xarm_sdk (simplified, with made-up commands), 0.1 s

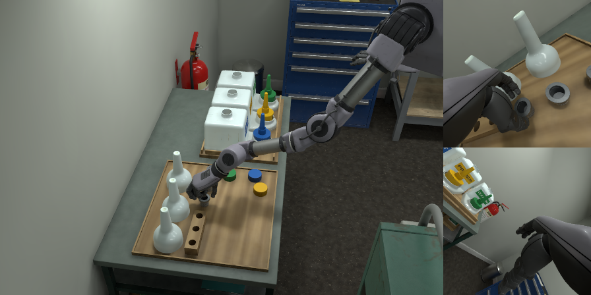R 309 -300 235, 56 -32 -77, 83 26 49, 96, tips 15 -12 123, 26 105 124, 5 106 125, -16 106 122, -40 102 103. L 473 602 58, 0 0 -100, -76 -65 0, 51, tips 15 -15 124, 24 -80 125, 5 -81 125, -11 -40 66, -27 -37 59. Base. Camera -324 1445 1234, 50 -59 -63, -77 -63 -1
right.set_servo_cartesian([309.3, -300.3, 235.0, 147.3, 24.2, 92.6])
right.set_gripper_position(850)
right.move_thumb(15.0, -12.1, 123.1)
right.move_index(25.9, 105.4, 124.4)
right.move_middle(5.0, 106.3, 125.3)
right.move_ring(-16.1, 106.2, 121.7)
right.move_little(-39.7, 102.0, 103.2)
left.set_servo_cartesian([473.1, 602.2, 58.5, 179.9, 0.0, -49.7])
left.set_gripper_position(449)
left.move_thumb(14.9, -14.8, 124.5)
left.move_index(23.5, -80.3, 125.3)
left.move_middle(5.0, -80.7, 125.1)
left.move_ring(-11.3, -39.9, 66.4)
left.move_little(-27.0, -37.5, 59.1)
base.move(0.0, 0.0, 0.0)

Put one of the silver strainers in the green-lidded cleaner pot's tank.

right.set_servo_cartesian([309.2, -300.1, 235.2, 147.3, 24.2, 92.6])
right.move_thumb(15.0, -12.0, 123.1)
right.move_ring(-16.1, 106.2, 121.8)
left.set_servo_cartesian([472.8, 602.3, 45.9, 180.0, 0.1, -49.8])
left.set_gripper_position(459)
left.move_thumb(15.0, -13.1, 124.2)
left.move_index(23.7, -80.5, 125.5)
left.move_middle(5.0, -79.9, 125.1)
left.move_ring(-11.3, -39.9, 66.7)
left.move_little(-26.9, -37.4, 58.5)
base.move(0.0, -0.2, 0.0)
